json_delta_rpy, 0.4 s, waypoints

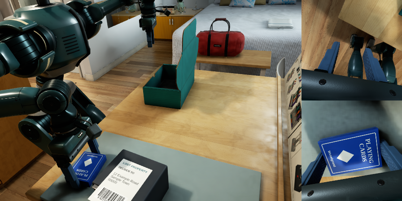R 315 -446 23, 11 -1 -99, -10 -99 0, 92. L 369 236 136, 0 0 -100, -1 -100 0, 44. Base. Camera 588 -812 450, -20 84 -51, 98 18 -8

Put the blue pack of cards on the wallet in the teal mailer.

{"right": {"position": {"x": 0.1, "y": 0.1, "z": 8.0}, "rotation": {"roll": 0.0, "pitch": 0.0, "yaw": 0.1}, "grip": 0.74}, "left": {"position": {"x": 0.1, "y": -0.1, "z": 0.1}}, "base": {"forward": -0.1, "left": 0.0, "turn_left": 0.0}}
